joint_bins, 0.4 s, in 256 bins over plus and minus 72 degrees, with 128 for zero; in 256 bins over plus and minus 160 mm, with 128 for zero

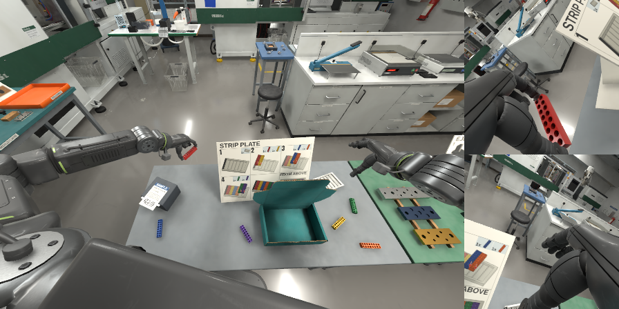R joints 60 83 -65 131 43 -49 70, 498 -272 354, 29 22 -93, 96 -6 28, 81, tips 13 -10 103, 18 89 104, 3 90 105, -11 90 102, -24 88 86. L joints 54 76 -75 108 70 -26 10, 509 302 219, 14 -12 -98, -88 44 -17, 47, tips 12 2 105, 13 -78 105, 5 -38 52, -8 -35 47, -18 -35 43. Torso joints 909. Base. Head 14 50. Camera 128 18 725, 62 15 -77, 24 -97 0

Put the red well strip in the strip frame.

128 128 128 128 128 128 128 255 128 128 128 128 128 128 128 128 128 128 128 128 128 128 128 130 135 141 150 98 107 187 100 128 128 128 128 128 128 128 128 128 127 127 128 128 128 128 128 128 128 128 128 128
